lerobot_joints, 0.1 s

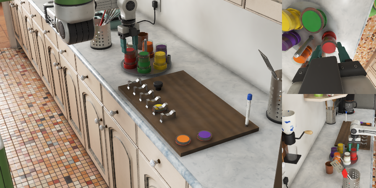R joints -93 81 91 94 -81 -90 79, 675 335 1006, 0 0 -100, -99 -17 0, 54. Torso joints 489. Base. Camera -71 -1427 1824, 36 79 -49, 90 -43 -3
{"j1.pos": -93.4, "j2.pos": 81.4, "j3.pos": 90.5, "j4.pos": 94.4, "j5.pos": -81.4, "j6.pos": -90.1, "j7.pos": 79.2, "grip.pos": 57, "t1.pos": 489.5, "forward.pos": 0.0, "left.pos": 0.0, "turn_left.pos": 0.0}

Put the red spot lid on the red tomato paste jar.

{"j1.pos": -93.4, "j2.pos": 81.3, "j3.pos": 90.6, "j4.pos": 94.3, "j5.pos": -81.2, "j6.pos": -89.9, "j7.pos": 79.3, "grip.pos": 73, "t1.pos": 489.4, "forward.pos": 0.1, "left.pos": 0.1, "turn_left.pos": 0.0}
